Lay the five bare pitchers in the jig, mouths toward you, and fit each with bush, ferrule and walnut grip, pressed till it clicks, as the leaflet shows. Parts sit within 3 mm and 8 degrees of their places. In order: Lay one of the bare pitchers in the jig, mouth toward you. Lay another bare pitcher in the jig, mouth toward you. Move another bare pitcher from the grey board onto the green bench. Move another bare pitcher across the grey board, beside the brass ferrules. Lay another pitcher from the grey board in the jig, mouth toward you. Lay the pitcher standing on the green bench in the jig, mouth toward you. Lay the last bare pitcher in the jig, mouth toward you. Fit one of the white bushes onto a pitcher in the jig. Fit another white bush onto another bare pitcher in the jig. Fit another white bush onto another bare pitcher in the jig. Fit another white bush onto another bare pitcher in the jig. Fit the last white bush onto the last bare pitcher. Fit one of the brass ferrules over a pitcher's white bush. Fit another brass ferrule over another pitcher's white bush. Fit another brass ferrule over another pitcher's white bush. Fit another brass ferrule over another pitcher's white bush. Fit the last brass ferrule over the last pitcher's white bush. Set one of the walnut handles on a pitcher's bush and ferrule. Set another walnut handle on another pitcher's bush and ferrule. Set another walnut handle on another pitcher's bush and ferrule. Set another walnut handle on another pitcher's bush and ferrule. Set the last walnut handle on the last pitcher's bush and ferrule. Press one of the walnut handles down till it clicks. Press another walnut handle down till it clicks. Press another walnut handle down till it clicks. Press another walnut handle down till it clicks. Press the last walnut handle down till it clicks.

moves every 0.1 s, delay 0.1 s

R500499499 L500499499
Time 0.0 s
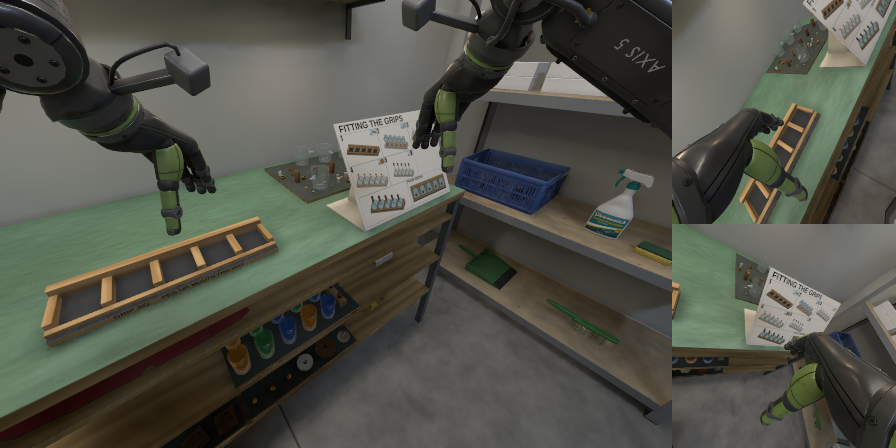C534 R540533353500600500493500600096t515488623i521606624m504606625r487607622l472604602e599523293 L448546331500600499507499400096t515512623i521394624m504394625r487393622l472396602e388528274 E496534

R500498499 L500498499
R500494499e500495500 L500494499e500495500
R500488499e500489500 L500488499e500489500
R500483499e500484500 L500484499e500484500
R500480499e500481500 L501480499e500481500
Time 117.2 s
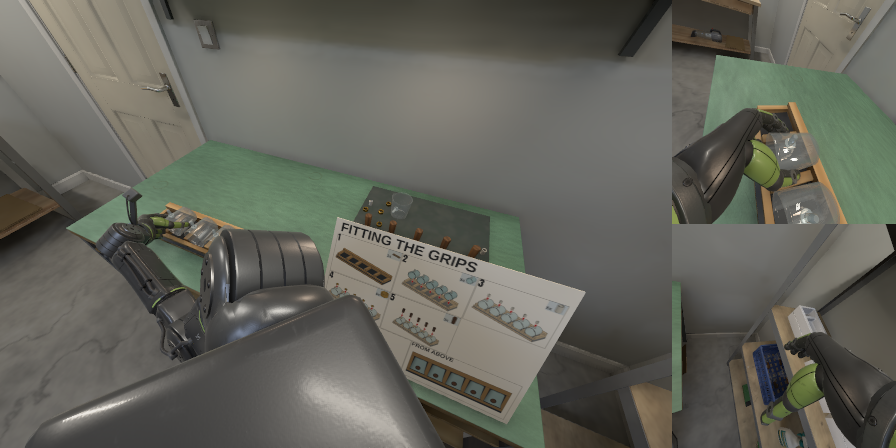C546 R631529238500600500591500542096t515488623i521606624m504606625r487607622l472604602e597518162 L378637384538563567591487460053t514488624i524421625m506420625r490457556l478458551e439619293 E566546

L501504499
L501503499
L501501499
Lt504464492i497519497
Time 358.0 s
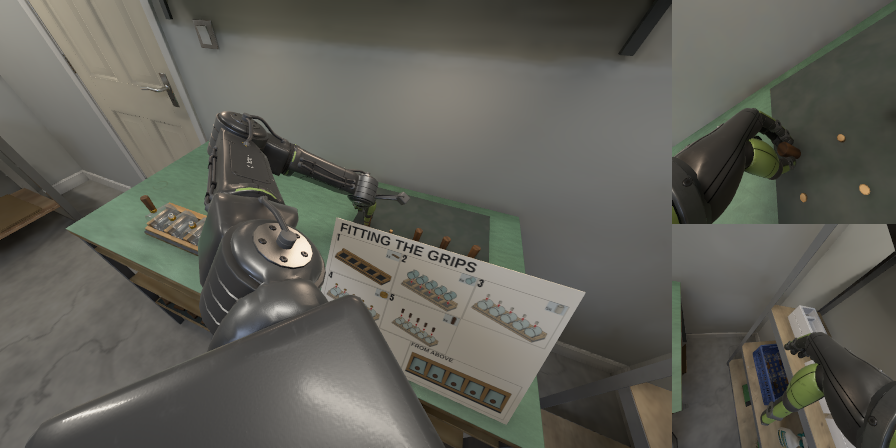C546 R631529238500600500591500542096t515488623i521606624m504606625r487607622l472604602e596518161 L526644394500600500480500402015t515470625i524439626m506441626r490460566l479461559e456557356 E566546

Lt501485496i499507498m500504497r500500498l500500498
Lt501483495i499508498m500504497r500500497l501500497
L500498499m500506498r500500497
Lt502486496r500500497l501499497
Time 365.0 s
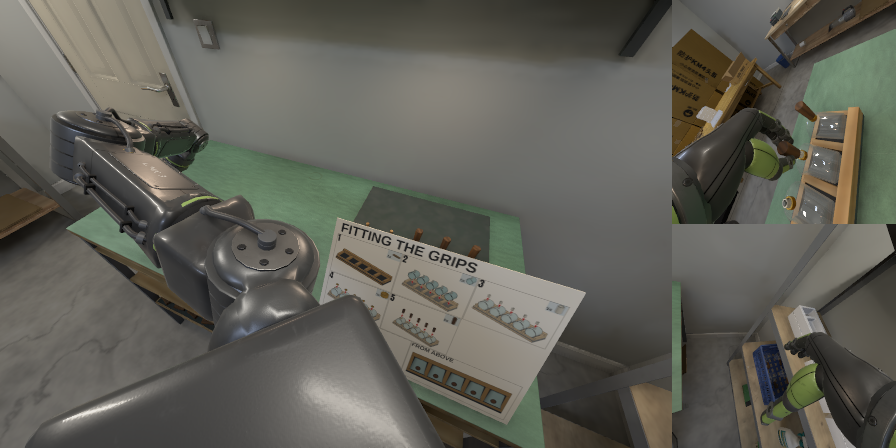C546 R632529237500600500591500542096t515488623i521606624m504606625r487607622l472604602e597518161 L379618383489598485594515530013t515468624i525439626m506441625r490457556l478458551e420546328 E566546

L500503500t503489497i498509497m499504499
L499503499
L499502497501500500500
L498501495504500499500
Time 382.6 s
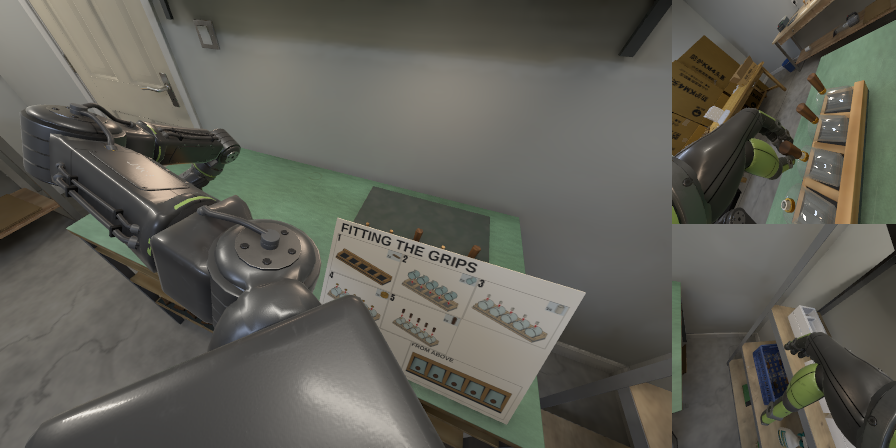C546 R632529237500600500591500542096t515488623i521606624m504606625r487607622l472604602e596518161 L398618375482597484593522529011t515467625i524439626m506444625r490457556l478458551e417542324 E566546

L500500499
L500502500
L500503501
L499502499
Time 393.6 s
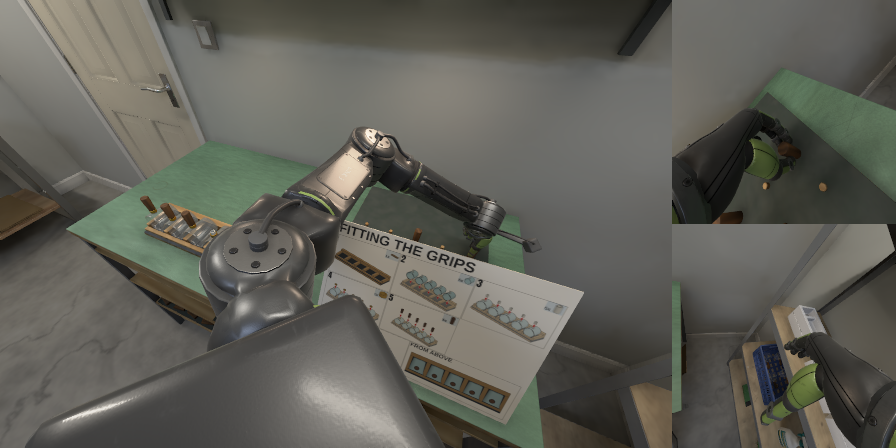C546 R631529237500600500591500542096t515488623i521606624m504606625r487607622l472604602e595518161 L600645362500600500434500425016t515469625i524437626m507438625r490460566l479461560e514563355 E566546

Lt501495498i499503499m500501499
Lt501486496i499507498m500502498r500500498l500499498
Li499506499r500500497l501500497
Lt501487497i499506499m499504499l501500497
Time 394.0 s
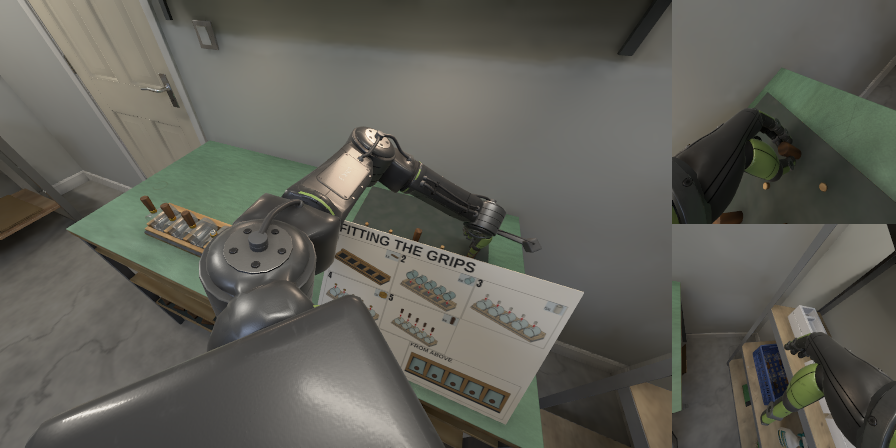C546 R631529237500600500591500542096t515488623i521606624m504606625r487607622l472604602e595518161 L600645362500600500434500425014t515468624i524438625m507439625r490460565l479461559e514564354 E566546

Li499507498m499506498r500500497l501500497
Li499508498r500500497
Li499508497l500500498
Lt501487496r500500497l500500498
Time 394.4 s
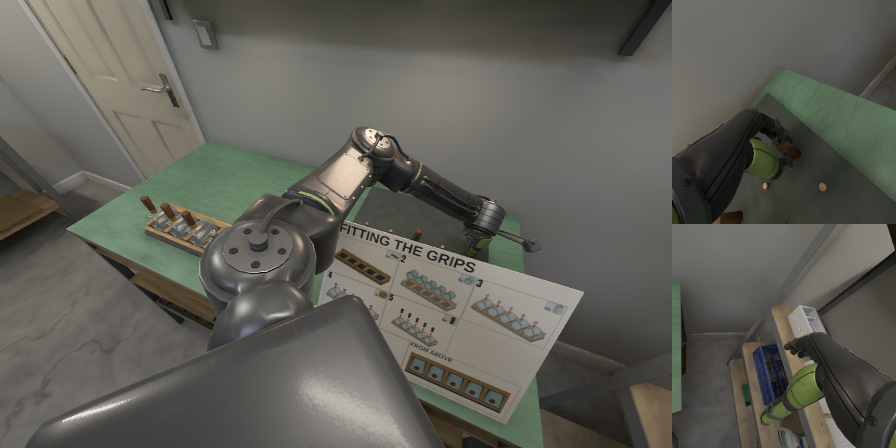C546 R631529237500600500591500542096t515488623i521606624m504606625r487607622l472604602e595518161 L600645362500600500434500425014t515467624i524437626m506440625r491460561l479461555e514564355 E566546

Ll500500498
L499493499r499499497l500499498
L499484499l500499498
L499475499e499486502
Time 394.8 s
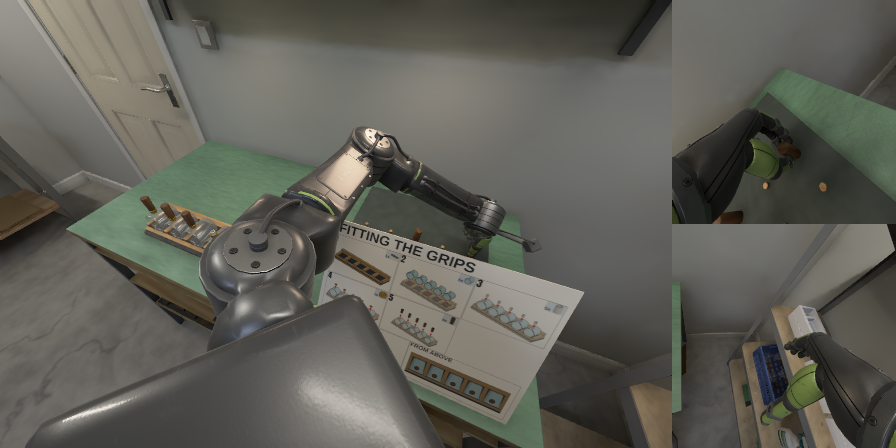C546 R631529237500600500591500542096t515488623i521606624m504606625r487607622l472604602e595518161 L600643362500600500434500425013t514467624i524438625m506440625r490459558l479460553e514562355 E566546

L499470499
L496461500500499500500r500499499l500499499
L490453503499497498500
L477457509497492494500
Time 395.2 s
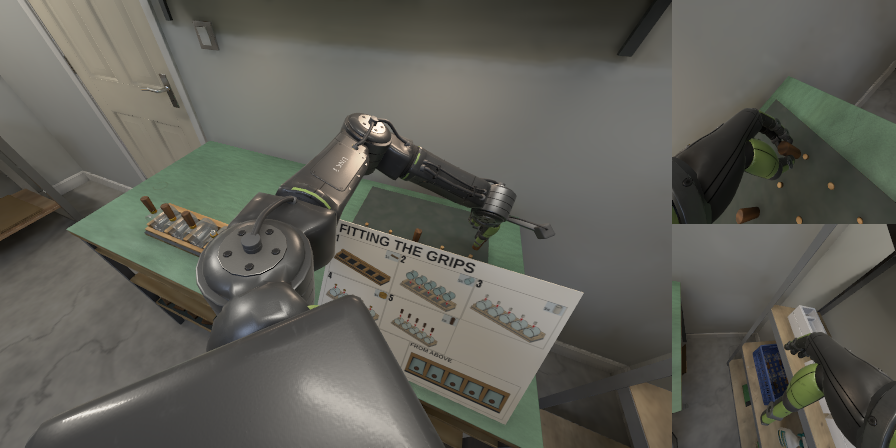C546 R631530237500600500591500542096t515488623i521606624m504606625r487607622l472604602e595518161 L599629362501600499435500424013t514467624i524438625m506440625r490459557l478459551e508555357 E566546

L460476516495485490500t502485495i498509497m500506497r500498499
L448490522493480487500
L442496523491478487500e439503507
L441497521490477487500t501486496m500505498e438501501
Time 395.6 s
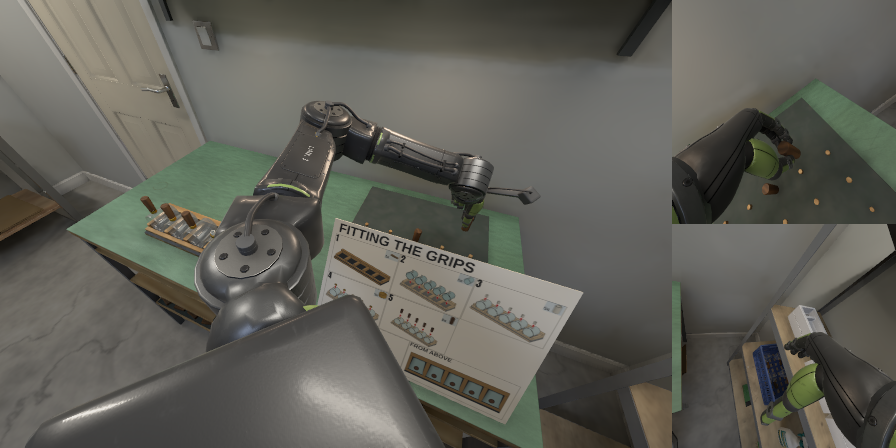C546 R631530237500600500591500542096t515488623i521606624m504606625r487607622l472604602e595518161 L582619370518598494456503410013t514467624i524438625m506440624r490457556l478459551e484554362 E566546

L441497518489477488500
L440497516489478489500
L439497514488478489500
L438496511487478491500
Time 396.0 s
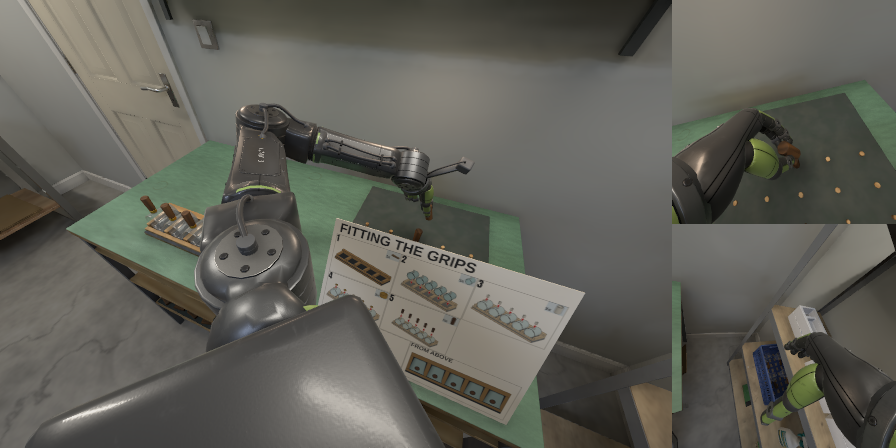C546 R631529237500600500591500542096t515488623i521606624m504606625r487607622l472604602e596518161 L557617377539591488489492401013t514467624i524438625m506440625r490457556l478459551e456555357 E566546

L437496509487478492500
L438496507487479493500e449504469
L438496505486479495500e453505467
L438496502486479497500e458505465
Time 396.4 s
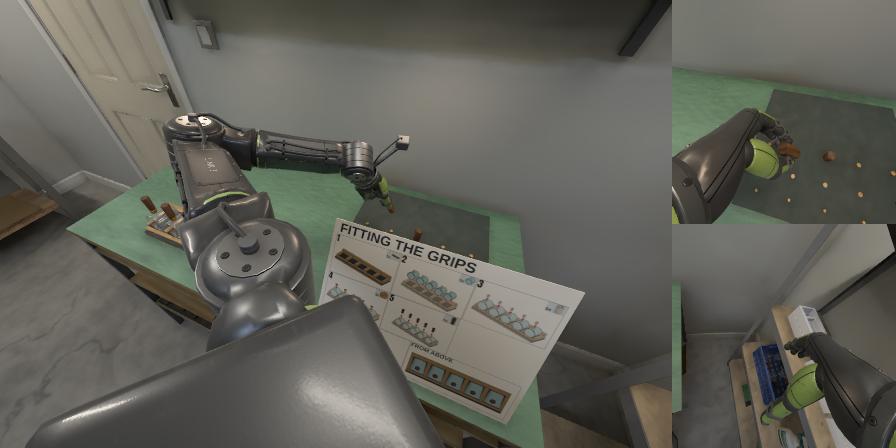C546 R631529238500600500591500542096t515488623i521606624m504606625r487607622l472604602e596518161 L530615381554583487520472406013t514467624i524438625m506440625r490457556l478459551e433556343 E566546

L438496500486479498500
L439496499486479499500
L438496498486479501500e473499466
L439495496487479504500e479499470
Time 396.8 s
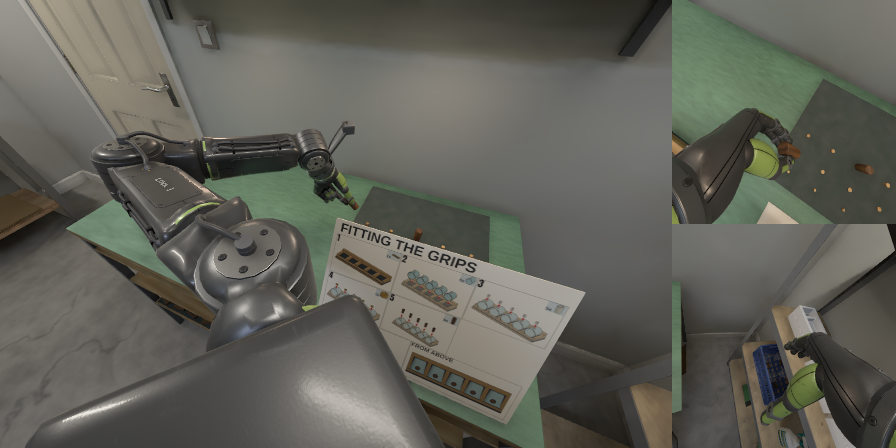C546 R631529238500600500591500542096t515488623i521606624m504606625r487607622l472604602e596518161 L503614382561579489547453425013t514467624i524438625m506440625r490457556l478459551e418557327 E566546

L440495494487479506500
L440495492488479507500
L440495491489479509500
L441495490489478511500e491488481
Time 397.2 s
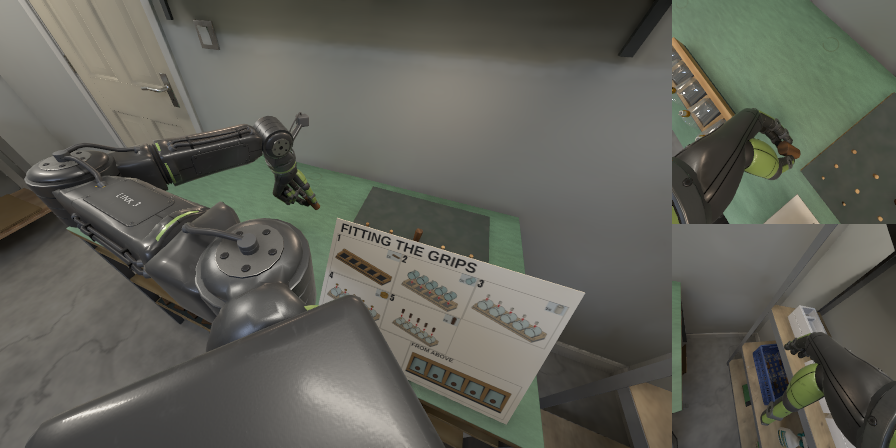C546 R631529238500600500591500542096t515488623i521606624m504606625r487607622l472604602e596518161 L476612379557582494571447455013t514467624i524438625m506440625r490457556l478459551e412553315 E566546

L442495489490478512500e495488486
L442495488492479514500e496484487
L443494488493479517500e498482491
L446495487494479518500
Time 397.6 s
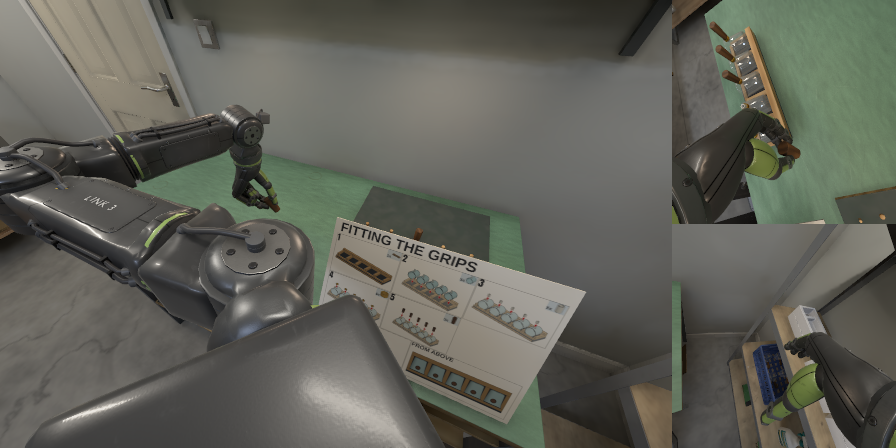C546 R631529238500600500591500542096t515488623i521606624m504606625r487607622l472604602e597518161 L449610375542591499590458489013t514467624i524438625m506440625r490457556l478459551e410546309 E566546

L449495486495480519500
L454496487496483518500
L460496488497485517500
L467497490498488514500e505481502
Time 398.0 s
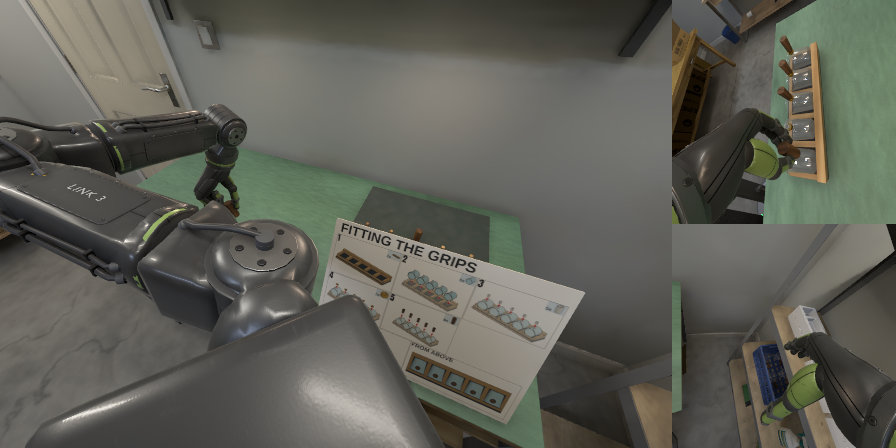C546 R631529238500600500591500542096t515488623i521606624m504606625r487607622l472604602e596518161 L426609369517599501597484518013t514467624i524438625m506440625r490457556l478459551e410539307 E566546

L474498492499490512500e506481504
L482500494499493508500t503486495e505489505
L491505496499497504500
L497507498500499502500
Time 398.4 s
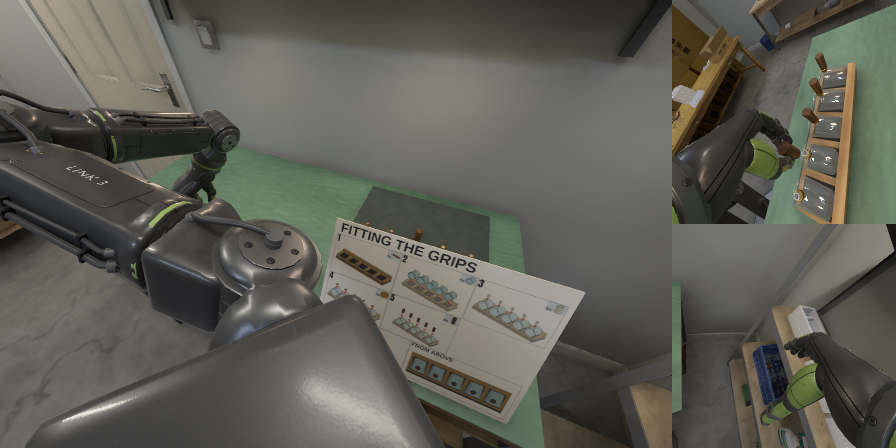C546 R631529238500600500591500542096t515488623i521606624m504606625r487607622l472604602e596518161 L415609366502600500595498531013t514467624i524438625m506440625r490457556l478459551e412533309 E566546

L500504499500499501500
L500501499
hold
hold
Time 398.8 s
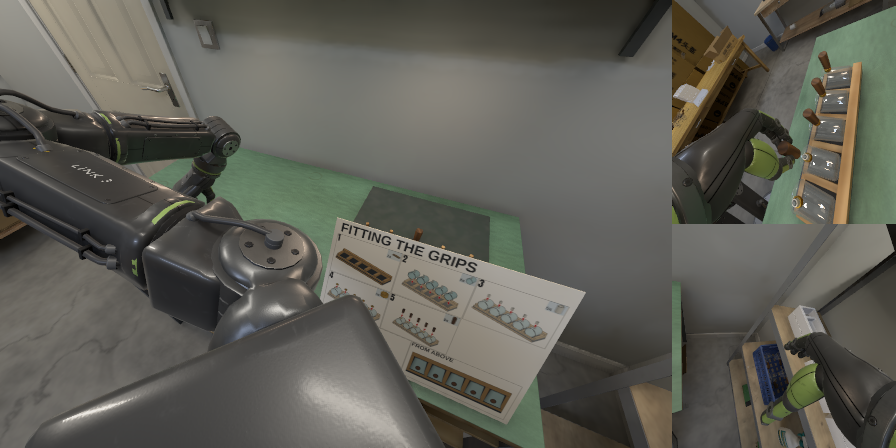C546 R631529238500600500591500542096t515488623i521606624m504606625r487607622l472604602e596518161 L415611366500600500595500532013t514467624i524438625m506440625r490457556l478459551e412534309 E566546

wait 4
L501499499
L502499499
L503499499
hold
hold
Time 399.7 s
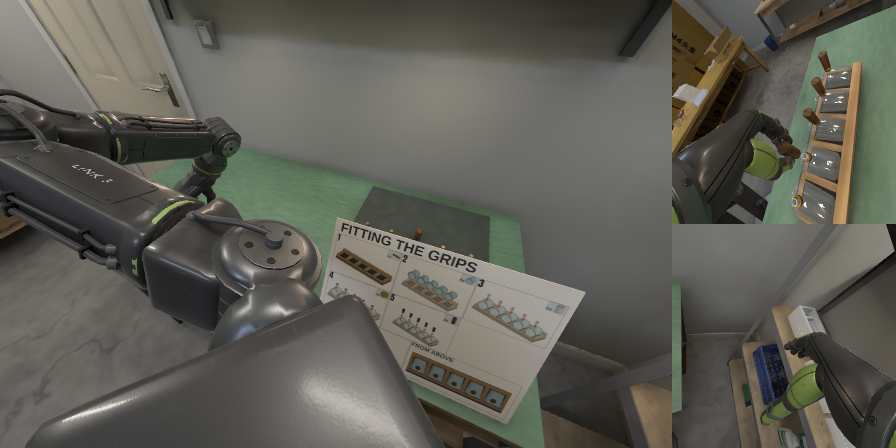C546 R631529238500600500591500542096t515488623i521606624m504606625r487607622l472604602e596518161 L415611366500600500595500532013t514467624i524438625m506440625r490457556l478459551e412534310 E566546

hold
L501501500497500503500
L503504502495500506500
L505506504493501507500e513496526
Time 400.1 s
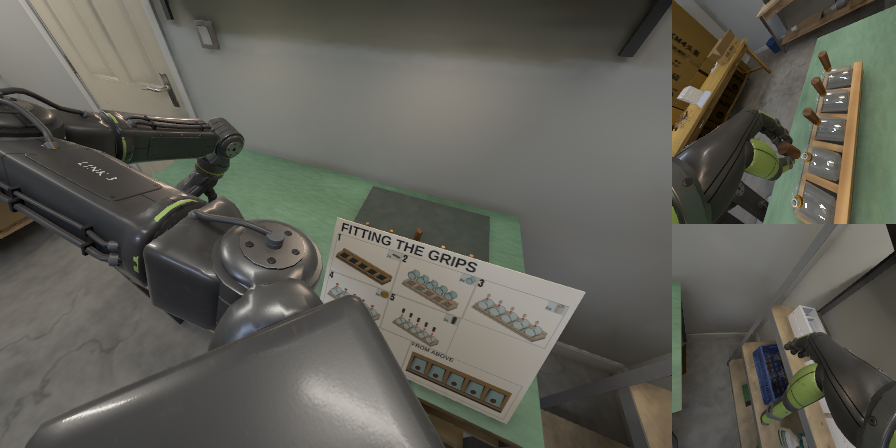C546 R631529238500600500591500542096t515488623i521606624m504606625r487607622l472604602e597518161 L416612366496600496595505532013t514467624i524438625m506440625r490457556l478459551e414534314 E566546

L505506504491501507500e517493529
L504507503492500506500e515497525
L503507502495500505500
L501507500498500503500t501486496i498510497
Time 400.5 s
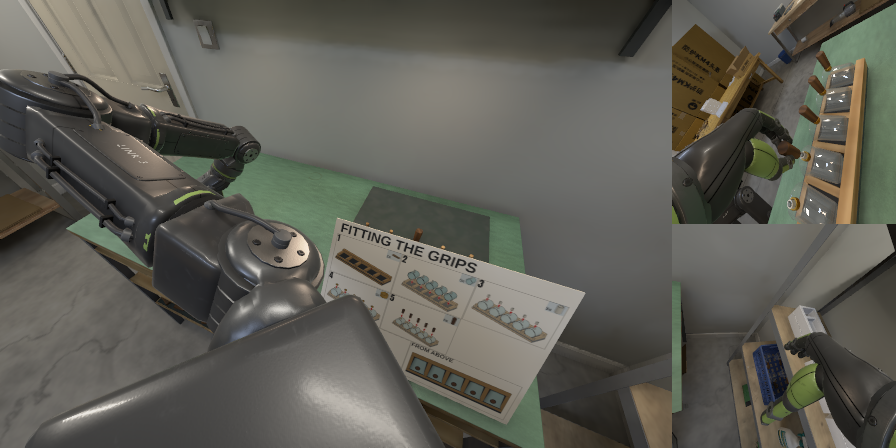C546 R631529238500600499591500542096t515488623i521606624m504606625r487607622l472604602e596518161 L417616367487598485594517530013t514467624i524438625m506440625r490457556l478459551e420533324 E566546

L500507499
L500504499
hold
L501499499
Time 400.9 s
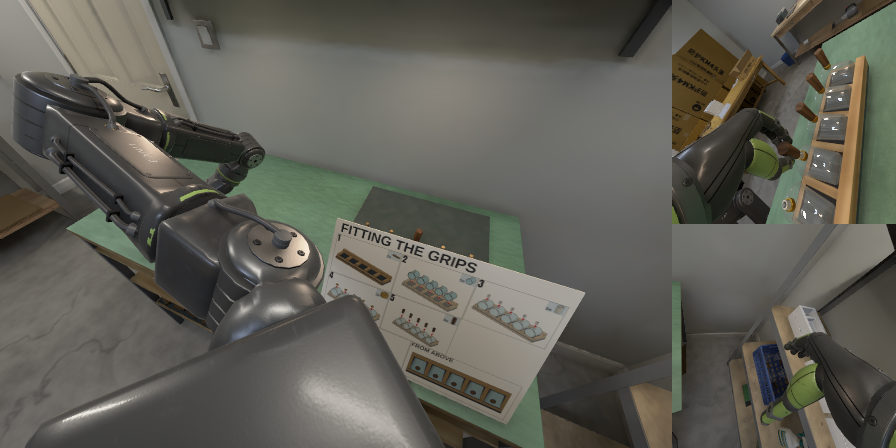C546 R631529238500600500591500542096t515488623i521606624m504606625r487607622l472604602e596518161 L417618368486598484594518530013t514467624i523438625m506440625r490457556l478459551e420534326 E566546

hold
hold
L500499499
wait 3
L499501500
L498503500
L498503499
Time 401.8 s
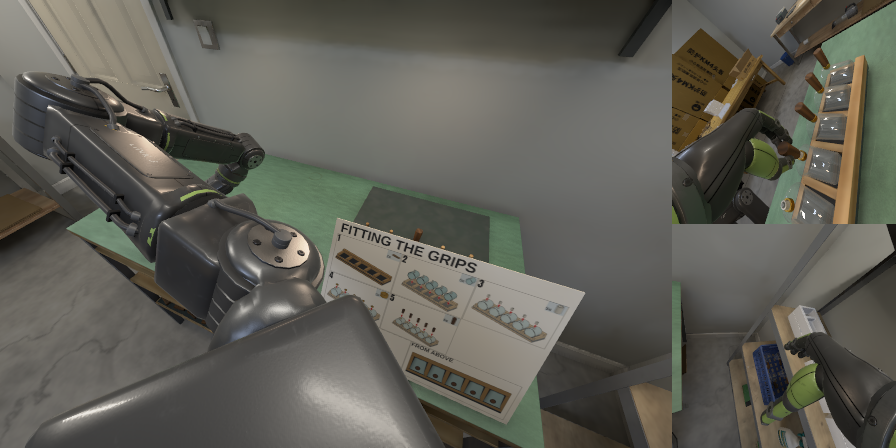C546 R631529238500600500591500542096t515488623i521606624m504606625r487607622l472604602e596518161 L416619368486598484594518530013t514467624i523438625m506440625r490457556l478459551e421534326 E566546

L499502498
L499501497501500499500
L498501495504500498500
L497501494506500497500
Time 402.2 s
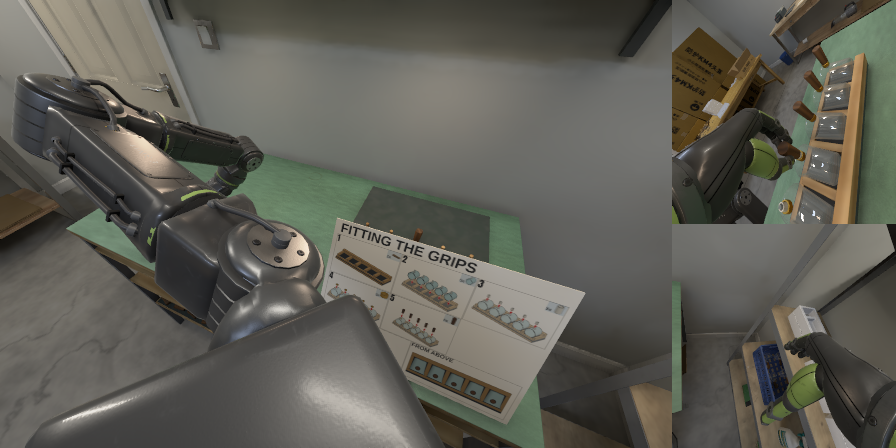C546 R631529238500600499591500542096t515488623i521606624m504606625r487607622l472604602e596518161 L416620367488598487594516530013t514467624i523438625m506440625r490457556l478459551e419534324 E566546

L497501494508500496500
L498500495508500495500
L499500497508500495500
L500501499507500496500
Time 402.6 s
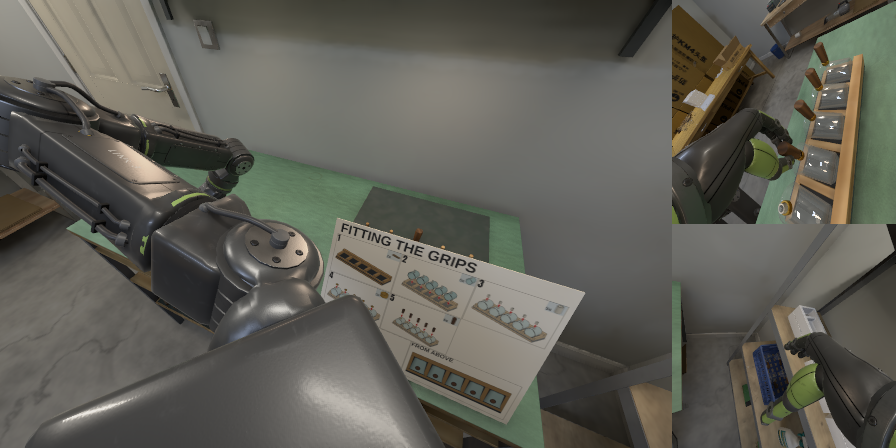C546 R631529238500600500591500542096t515488623i521606624m504606625r487607622l472604602e596518161 L415621366495600499595506531013t514467624i523438625m506440625r490457556l478459551e416533317 E566546

hold
L501500500501500499500
L501501500
hold
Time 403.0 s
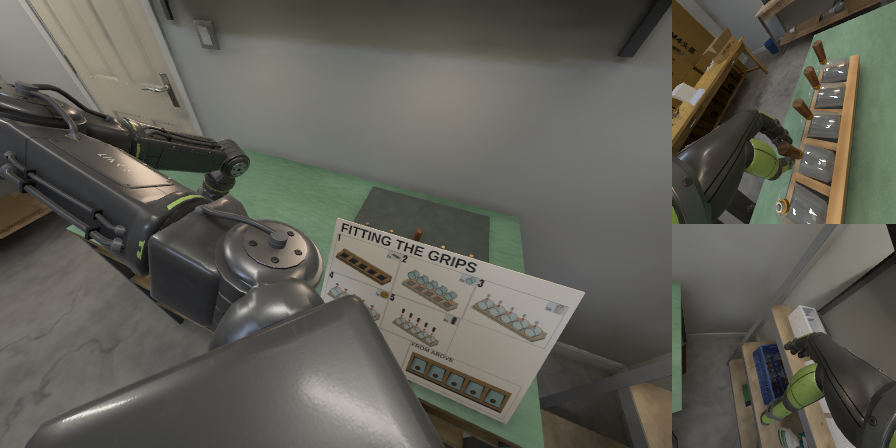C546 R631529238500600500591500542096t515488623i521606624m504606625r487607622l472604602e596518161 L415622366497600502595502532013t513467624i523438625m506440625r490457556l478459551e415533316 E566546

hold
Lt502490497i499507498m501503499
Lt501497499i500502499m500501499
Lt500501500i500499500m500499500
Lt500503500i500497500m499497500
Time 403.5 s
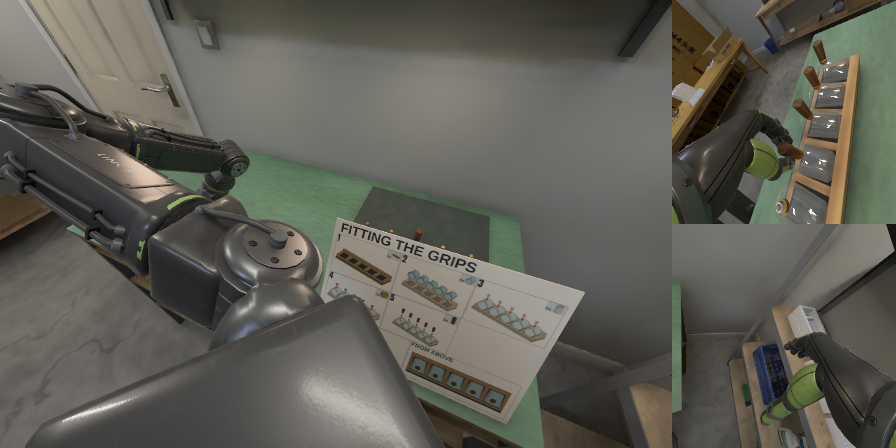C546 R631529238500600500591500542096t515488623i521606624m504606625r487607622l472604602e596518161 L415622366497600502595502532015t514468624i524437625m506439624r490457556l478459551e415533316 E566546

Lt500506500i500495500m500494500
Lt501511500i500489500m500489500r500501502l501502503
Lt501508500i500493500r500502506l500502505
Lm501495501r500502504l500501504
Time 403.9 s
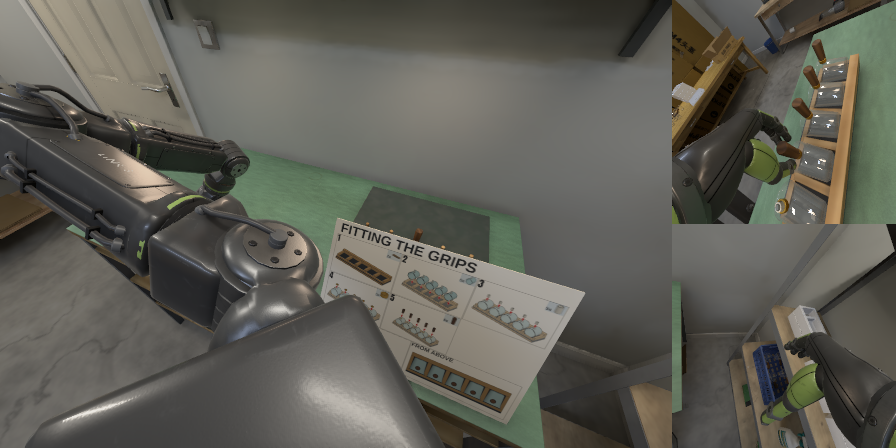C546 R631529238500600500591500542096t515488623i521606624m504606625r487607622l472604602e597518161 L415622366497600502595502532034t514478624i524428625m506429625r490458558l479460554e415533316 E566546

L500498499r500501506l500500502
Lr500501505l500500502
Lt501500500
hold
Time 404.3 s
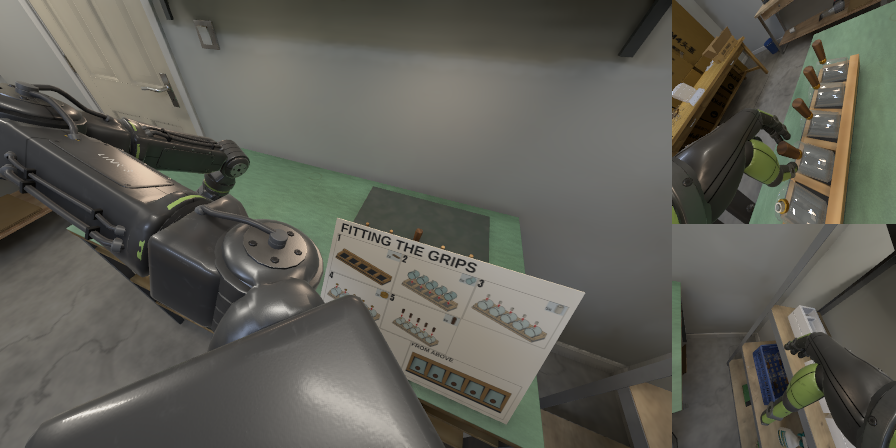C546 R631529238500600500591500542096t515488623i521606624m504606625r487607622l472604602e597518161 L415622366497600502595502532036t515478624i524428625m507428625r490460565l478461557e415533316 E566546

Lr500500501l501500502
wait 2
L500489499l500500501
L501478499
L502471500
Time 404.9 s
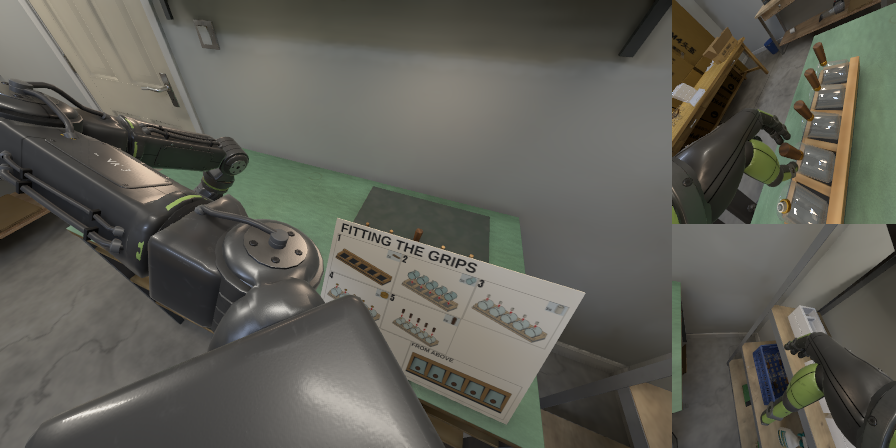C546 R631529238500600500591500542096t515488623i521606624m504606625r487607622l472604602e597518161 L415618366497600502595502532036t515478624i524428625m507428625r490460566l479461559e415531314 E566546

L506470502501502498500e497492487
L520481508503508493500
L535495516505515487500
L544502522507519485500
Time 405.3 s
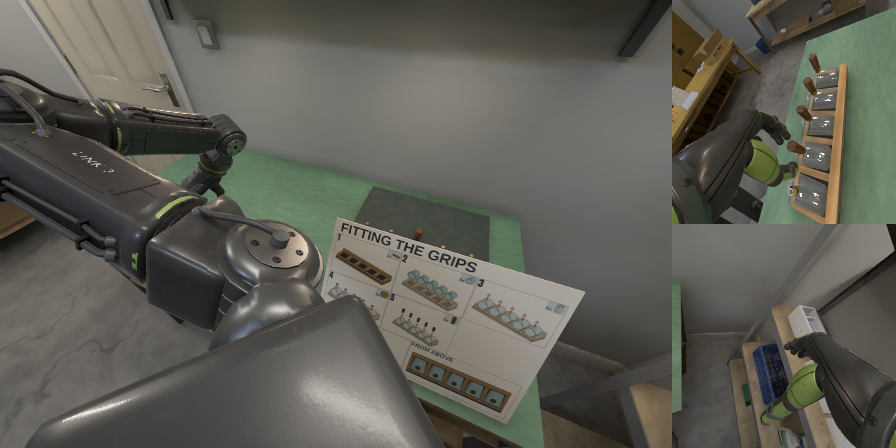C546 R631529238500600500591500542096t515488623i521606624m504606625r487607622l472604602e596518161 L424610371508600506598491520036t515478624i524428625m507428625r490460566l479461559e414530311 E566546

L549503524508521484500
L553503523508522485500e497519506
L555503521509522487500
L557503519510523489500
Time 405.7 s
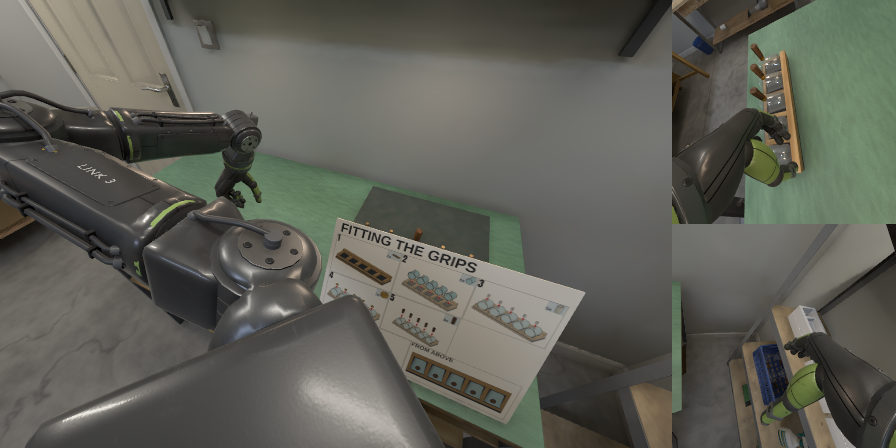C546 R631529238500600500591500542096t515488623i521606624m504606625r487607622l472604602e596518161 L448612381532594511594469485036t515478624i524428625m507428625r490460566l479461559e413537313 E566546

L557503517511523491500
L559503514511523494500
L560503512512523496500e512512524
L560503510512522499500e514513527
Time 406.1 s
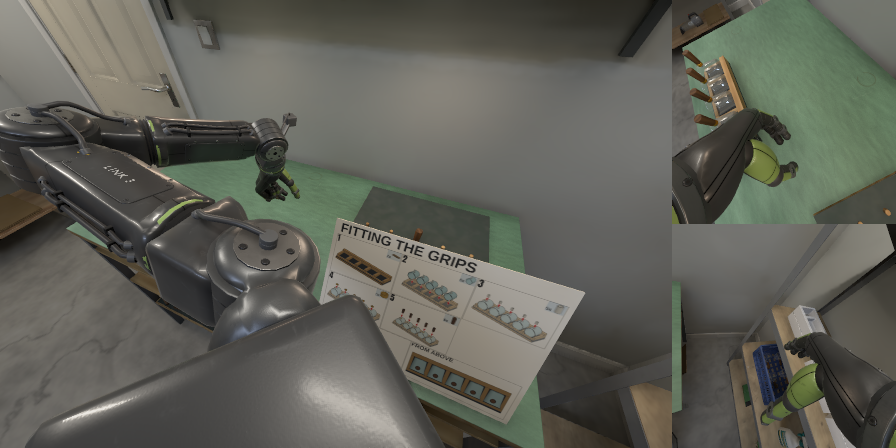C546 R631529238500600500591500542096t515488623i521606624m504606625r487607622l472604602e596518161 L474614388545588511579466448036t515478624i524428625m507428625r490460566l479461559e416542322 E566546

L560503508511522501500e519512531
L562503505510522503500e525510535
L563503501510523505500
L562502498510522507500
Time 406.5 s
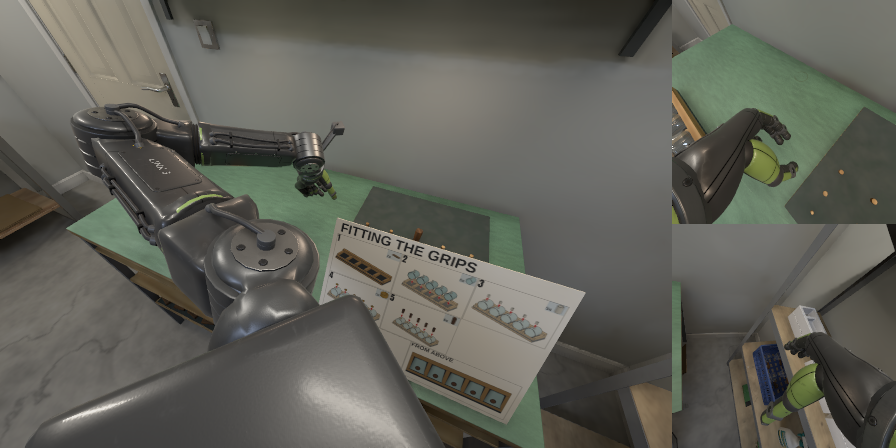C546 R631529238500600500591500542096t515488623i521606624m504606625r487607622l472604602e596518161 L501616391545589509557480420036t515478624i524428625m507428625r490460566l479461559e427547337 E566546

L562502496509522509500
L562502493507522511500
L562502490506522512500
L561502488505522513500
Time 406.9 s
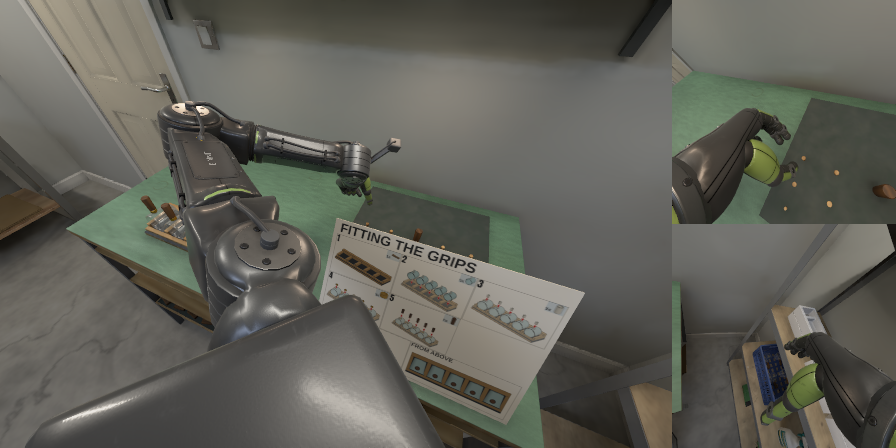C546 R631530238500600499591500542096t515488623i521606624m504606625r487607622l472604602e596518161 L528618389532595505528496404036t515478624i524428625m507428625r490460566l479461559e446552352 E566546

L560502485504523514500
L558501483502522515500
L553502483501520515500
L545509485500517513500
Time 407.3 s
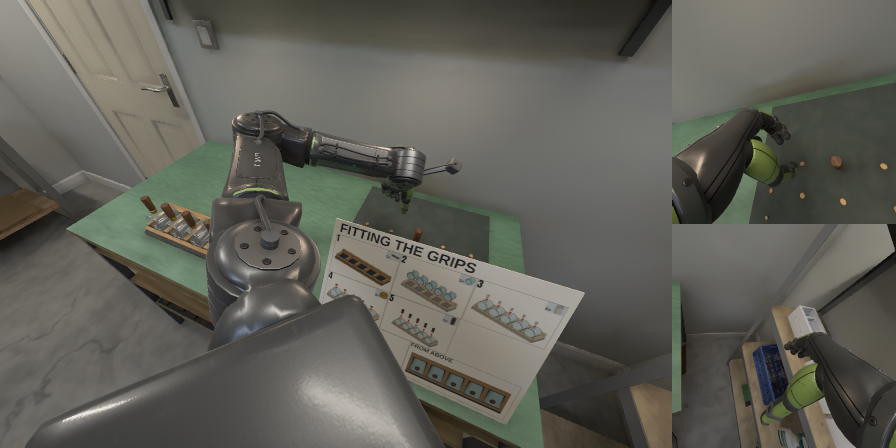C546 R631530238500600499591500542096t515488623i521606624m504606625r487607622l472604602e596518161 L553620382510599501495501400036t515478624i524428625m507428625r490460566l479461559e470560360 E566546

L536517487500514509500e543509503
L522525491500509506500e528506501
L510529495501504503500
L503523498
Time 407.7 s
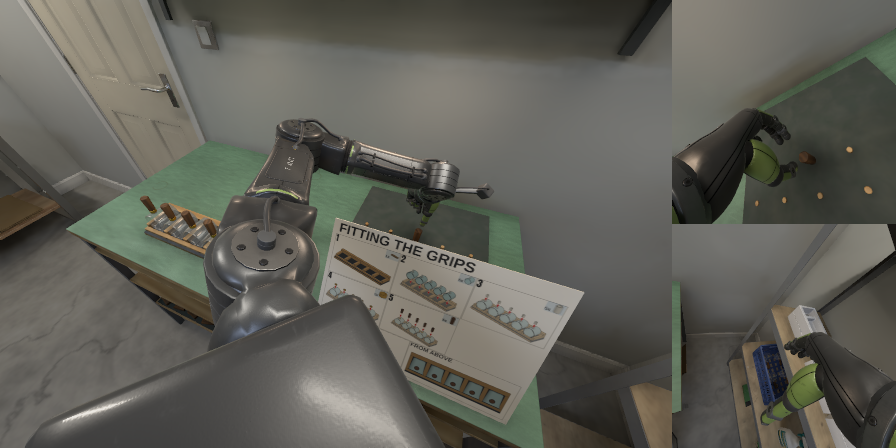C546 R631529237500600500591500542096t515488623i521606624m504606625r487607622l472604602e595518161 L563630379499600500480500402036t515478624i524428625m507428625r490460566l479461559e484563361 E566546

L500514499
L499507499
L500503499
hold
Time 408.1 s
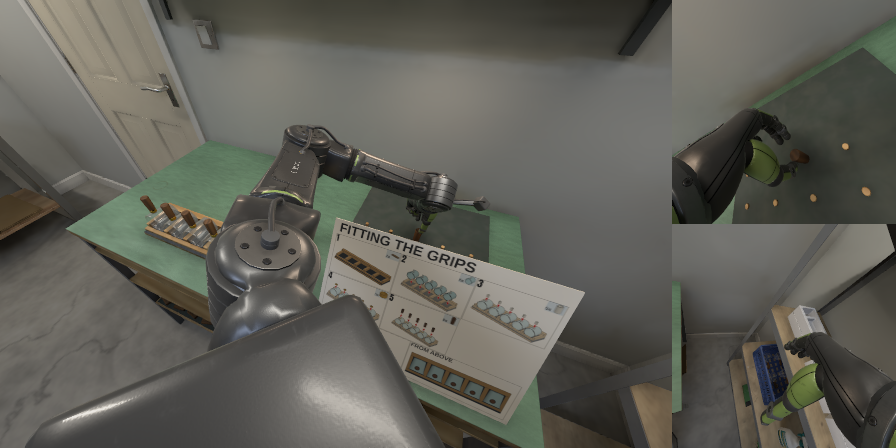C546 R631529237500600500591500542096t515488623i521606624m504606625r487607622l472604602e596518161 L564635379500600500480500402036t515478624i524428625m507428625r490460566l479461559e485565361 E566546

hold
L499499498
hold
hold
hold
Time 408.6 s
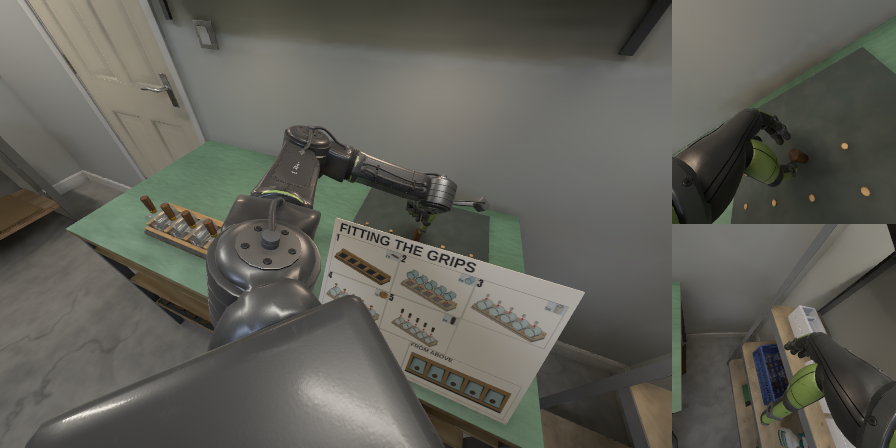C546 R631529238500600500591500542096t515488623i521606624m504606625r487607622l472604602e596518161 L564635379500600500480500402036t515478624i524428625m507428625r490460566l479461559e485565361 E566546

hold
hold
L498498499
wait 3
L499506498
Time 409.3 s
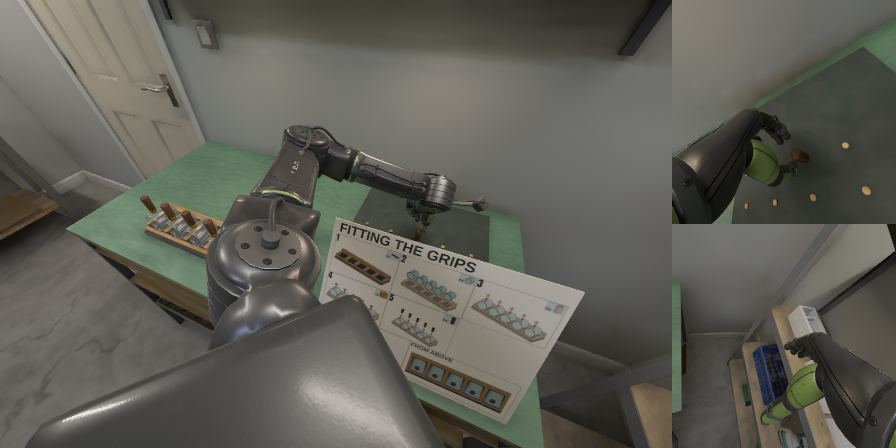C546 R631529238500600500591500542096t515488623i521606624m504606625r487607622l472604602e596518161 L563635379500600500480500402036t515478624i524428625m507428625r490460566l479461559e485565361 E566546

L499513498
L499515498
L499514498
L498512498
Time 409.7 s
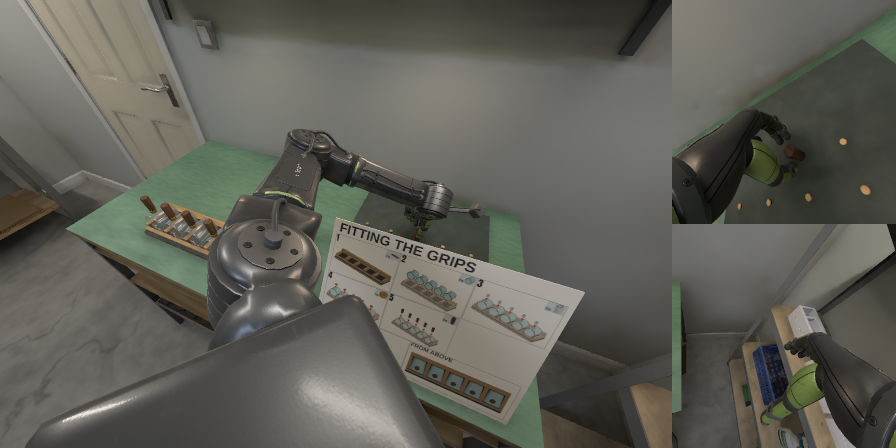C546 R631529238500600500591500542096t515488623i521606624m504606625r487607622l472604602e596518161 L563642378500600500480500402036t515478624i524428625m507428625r490460566l479461559e486567360 E566546

L499508499
L500504499
hold
hold
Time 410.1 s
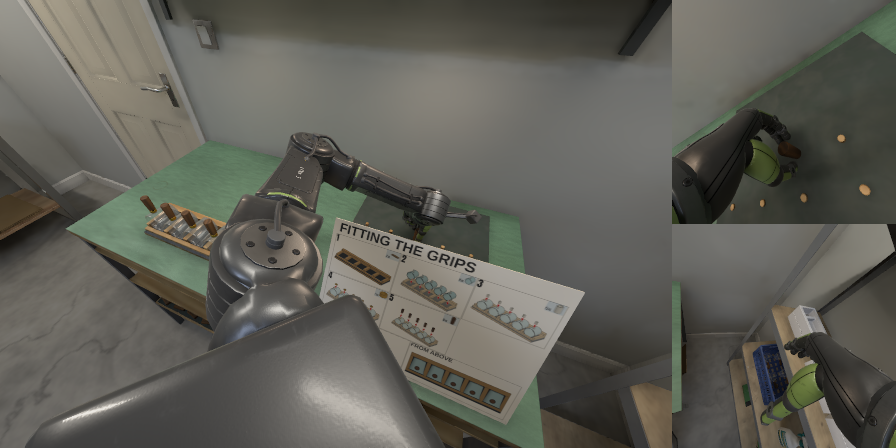C546 R631529238500600500591500542096t515488623i521606624m504606625r487607622l472604602e596518161 L563645378500600500480500402036t515478624i524428625m507428625r490460566l479461559e486568360 E566546

Lt500496500i500504500m500505500
L499498499
Lt500496500i500504500m500506500
Lt500496500i500504500m500506500
Li500504500m500506500
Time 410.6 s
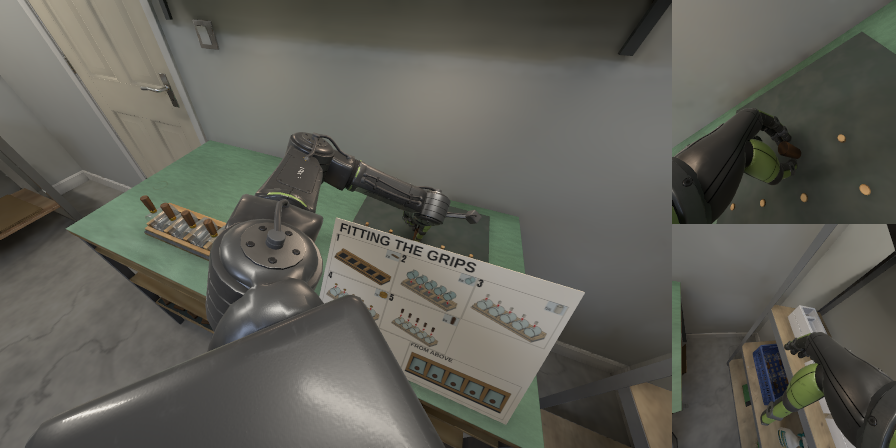C546 R631529237500600500591500542096t515488623i521606624m504606625r487607622l472604602e596518161 L563644378500600500480500402027t515474624i524432625m507434626r490460566l479461559e486568360 E566546

Lt500497500i500504500m500506499
Lt500497500i500504500m500506499
Lt500496500i500504500m500505500
Li500504500m500502500
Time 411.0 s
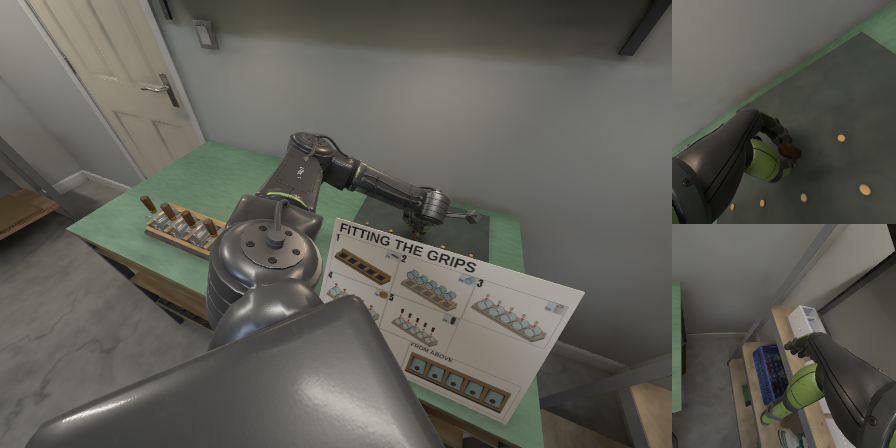C546 R631529237500600500591500542096t515488623i521606624m504606625r487607622l472604602e596518161 L563644378500600500480500402017t516471624i524437625m507441625r490460566l479461559e486568360 E566546

Lt499501500i500505500m500499500
Lt500495499i500501500m499503499
Lt501488496i499504498m499506497r500500498l500500498
Lt502485496i499504498m499507497r500500497
